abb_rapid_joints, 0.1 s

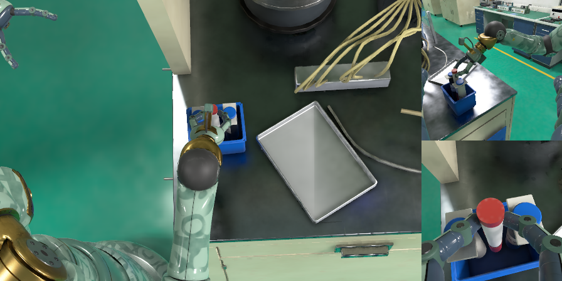R joints 17 35 -21 117 -135 61 -92, 431 -113 128, 64 49 -59, 60 -80 0, 12, tips 0 -11 96, 0 11 96. L joints 13 23 21 129 -67 90 -129, 287 130 299, 13 -99 -7, -99 -12 -7, 83, tips 0 50 96, 0 -49 97. Torso joints 538. Camera 131 -513 1260, 21 30 -93, 68 -72 -8
T_ROB_R: MoveAbsJ [17.5,35.2,-20.5,117.3,-135.0,60.8,-92.3], vmax, fine, tool0;
T_ROB_R: g_MoveTo 11.6;
T_ROB_R: Set_thumb [0.0,-11.4,95.9];
T_ROB_R: Set_index [0.0,11.1,96.4];
T_ROB_L: MoveAbsJ [13.3,23.1,21.3,128.8,-67.4,89.9,-128.5], vmax, fine, tool0;
T_ROB_L: g_MoveTo 83.2;
T_ROB_L: Set_thumb [0.0,49.7,96.4];
T_ROB_L: Set_index [0.0,-49.4,96.7];
Set_torso [538.3];

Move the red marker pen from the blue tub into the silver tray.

T_ROB_R: MoveAbsJ [17.7,35.4,-20.4,117.5,-134.8,61.1,-92.1], vmax, fine, tool0;
T_ROB_R: g_MoveTo 0.0;
T_ROB_R: Set_thumb [0.0,-0.2,90.6];
T_ROB_R: Set_index [0.0,-6.4,87.9];
